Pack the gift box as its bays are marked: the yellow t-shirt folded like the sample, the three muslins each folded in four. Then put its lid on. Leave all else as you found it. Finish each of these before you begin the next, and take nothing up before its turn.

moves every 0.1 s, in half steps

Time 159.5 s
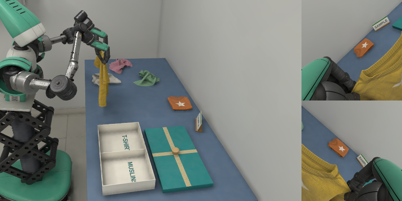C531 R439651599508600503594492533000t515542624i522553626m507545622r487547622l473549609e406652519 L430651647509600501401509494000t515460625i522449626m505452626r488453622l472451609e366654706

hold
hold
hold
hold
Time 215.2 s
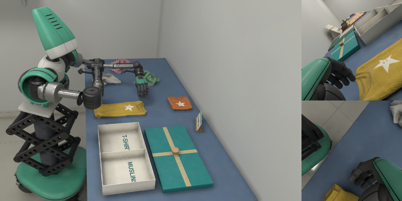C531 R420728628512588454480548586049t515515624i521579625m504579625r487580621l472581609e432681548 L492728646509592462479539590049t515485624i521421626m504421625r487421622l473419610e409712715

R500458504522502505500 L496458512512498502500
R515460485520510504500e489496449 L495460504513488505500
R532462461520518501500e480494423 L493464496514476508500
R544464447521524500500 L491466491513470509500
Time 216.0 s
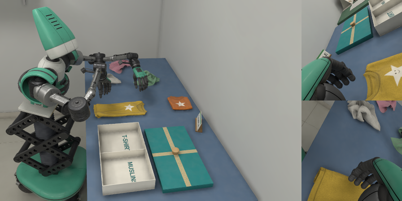C531 R432715615503597478502522598050t515514624i521580625m504580625r487580621l472582609e422681521 L489715646508598482449520584049t515485624i521421626m504421625r487420622l473419610e411702720

R543466444521526500500 L493466492516470508500
R543466444519526499500 L492466489516470508500e518466496
R543466444519526499500 L491466491513468509500
R543464444519526499500 L493466492513468509500
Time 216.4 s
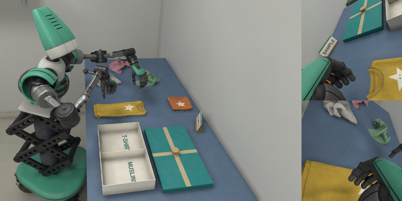C531 R442707602501600493523506597050t515514624i521580625m504580625r487580621l472582609e411682508 L487708644503600495429506570049t515485624i521421626m504421625r487420622l473418610e414695719

R542466447518524500500 L493470492513472509500
R527480467512516499500 L497480494509482505500
R509492487 L499492497504492502500
hold
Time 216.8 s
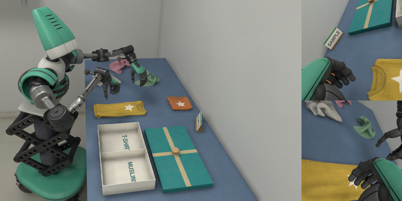C531 R446703597501600500532499595050t515514624i521580625m504580625r487580621l472582609e405682502 L487704643501600500421501562049t515485624i521421626m504421625r487420622l473418610e417692716

hold
hold
hold
R529510509502508501500t500503500i500498500m500497500r500497500l500498500e512498511 L501508498500494500500t500497500i500503500m500503500r500503500l500501500
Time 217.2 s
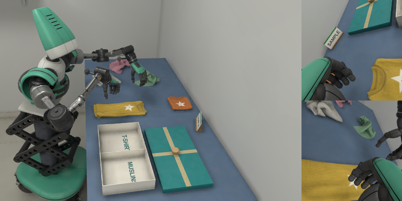C531 R446703597501600500532500595050t515514624i521580625m504580625r487580621l472582609e405682502 L487704643501600500422501562049t515485624i521421626m504421625r487420622l473418610e417692716

R560520519504518502500t501505500m500499500l500497500e524502522 L504520497497488501500t500495500m500501500l500503500
R579526522503522504500t501515498i500493499m500497499e535506532 L507526495497484501500t501486498i500507499m500503499
R579528522501524503500t500501500i500499500m500499500e535508532 L509526496497484501500t500498500i500502500m500501500
R579528522502524501500t500509499i500495500m500496500 L507524495497484501500t500503500i500499500m500501500
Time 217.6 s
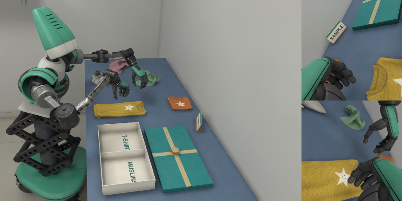C531 R462709601498600502546500589038t515523623i521575625m504577625r487577621l472579609e411683508 L488710642500600498415501553038t515477624i521426625m504423625r487423622l473421610e417694716

R577526521503524499500t499493501i500501501m500499501 L505524496497484501500i500498500
R578524523503522499500t500495501 L506524494497484501500
R578526523502522501500 L506524494497482501500
R578526523502524501500i500501500 L507524495497482501500
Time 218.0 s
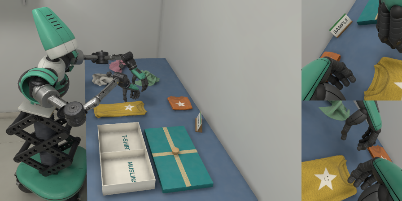C531 R477714606497600503559499581043t515518624i521575625m504576626r487577621l472579609e418685516 L489715641500600496409501542044t515482624i521424625m504423625r487423622l473421610e417696716

R577528521502524501500 L507524495498484499500
R577528521502524501500e528500545 L507524495498484499500
R573528521502522501500 L505524496497484501500
R551530518501514498500 L503530495
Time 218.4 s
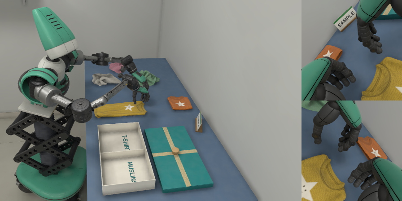C531 R492720610496600505571499570043t515518625i521576625m504576626r487577621l472579609e424686525 L491720640500600494405502532044t515483624i521424625m504423625r487423622l473421610e417698714

R526538514501506498500 L503536495500496500500
R511542513 L501540494
R508540511 L501540494
R507540513 L499542493
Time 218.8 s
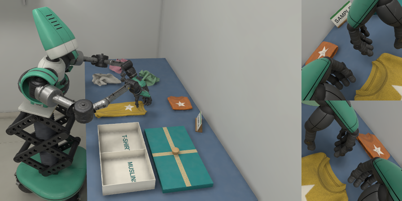C531 R495728613497600505572498570043t515518625i521576625m504576626r487577621l472579609e425689528 L491728639500600495405501531044t515483624i521424625m504423625r487423622l473421610e416701714

R507540513 L500540496
R504536509 L500532496
R503528504 L499526497
R500524500 L498522499
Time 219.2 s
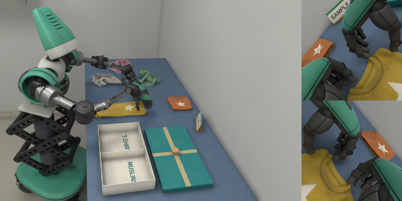C531 R496735614497600505572498570043t515518625i521576625m504576626r487577621l472579609e425692530 L492735638500600495405502531044t515483624i521424625m504423625r487423622l473421610e415704713

R498524499 L498522499
R498524499 L500522500
R500522500 L500520500e496500503
R500516500 L500514500
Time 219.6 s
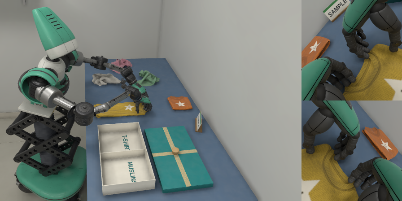C531 R496740614497600505572498570043t515518625i521576625m504576626r487577621l472579609e425695530 L492739638500600495405502531044t515483624i521424625m504423625r487423622l473421610e415705714

hold
L497500501
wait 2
L500500500
R500502500 L500502500
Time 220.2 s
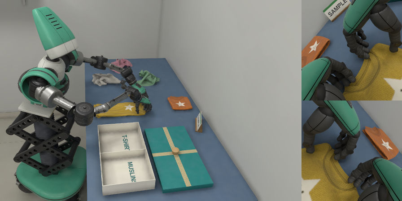C531 R496740614497600505572498570043t515518625i521576625m504576626r487577621l472579609e425695531 L491739638500600495405502531044t515483624i521424625m504423625r487423622l473421610e414705714

R500504500 L500506500
R500508500 L498508499
R499508502 L498508499
R497508501 L498506499
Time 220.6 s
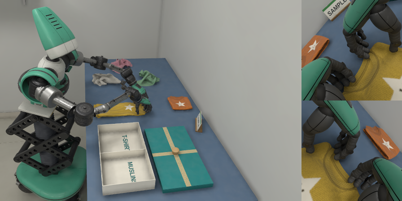C531 R496741614497600505572498570043t515518625i521576625m504576626r487577621l472579609e425695531 L491740638500600495405502531044t515482624i521424625m504423625r487423622l473421610e414705714

R498508499 L500508500
R500508500 Lt500500501
hold
hold
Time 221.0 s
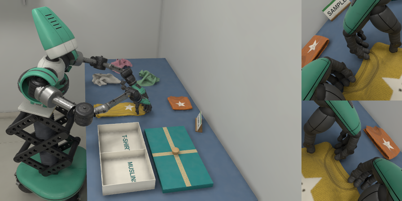C531 R496742614497600505572498570043t515518624i521576625m504576626r487577621l472579609e425696531 L491740638500600495405502531043t514482624i521424625m504423625r487423622l473421610e414706714

hold
Lt501501500
Rt501505500i500495500m500494500r500495500l500496500 Lt501495500i500504500m500504500r500505500l500503500
R500508500 L501508498
Ri500495500m500494500r500495500l500496500 Li500504500m500504500r500505500l500503500
Rt500505500i500495500m500494500r500495500l500495500 Lt500495500i500504500m500504500r500505500l500503500
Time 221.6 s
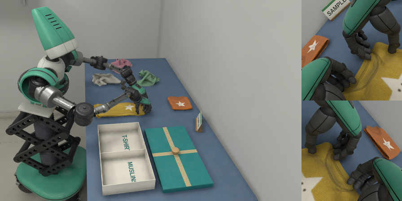C531 R496742614497600505572498570036t515520624i521572625m504571626r487573621l472576609e425696531 L491740638500600495405501531038t514480625i521428625m504427625r487427622l473424610e414706713

Ri500495500m500494500r500495500 Lt501495500i500504500m500504500r500505500l500503500
R502510501t500505500i500495500m500494500r500495500l500495500 Li500504500m500504500r500505500l500504500
Rt500505500i500495500m500494500r500495500l500495500 Lt501494500i500504500m500504500r500505500l500504500
Rt500505500i500495500m500494500r500495500l500495500 Li500504500m500504500r500505500l500504500
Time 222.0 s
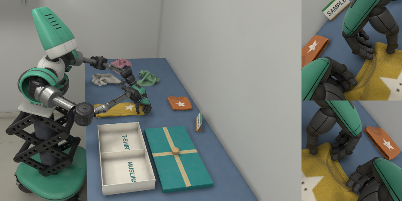C531 R495742615497600505572498570026t515523625i521565625m504563626r488566621l472569609e425696531 L491740638500600495405501531030t515477625i521433625m504432625r487434622l472429610e414706713

Rt500506500i500495500m500494500r500495500l500494500 Lt500494499i500504500m500504500r500505500l500505500
Rt500506500i500495500m500494500r500495500l501494500 Lt500494499i500504500m500504500r500505500l500505500
Rt500507500i500495500m500494500r500495500l501494500 Lt500494500i500504500m500505500r500505500l500506500
R501510498t500507500i500494500m500494500r500495500l500494500 Li500504500m500505500r500506500l500506500
